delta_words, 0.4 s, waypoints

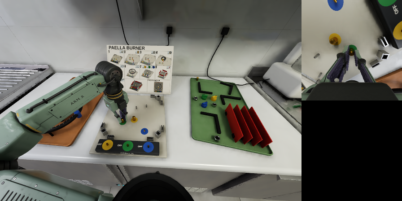R -144 439 344, 0 100 -1, -67 -1 -74, 13. Base. Head 3 43. Camera 488, 0 68 73, 100 0 0

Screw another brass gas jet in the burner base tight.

R right 2 up 2 cw 50 close 13 B499500500 E501500
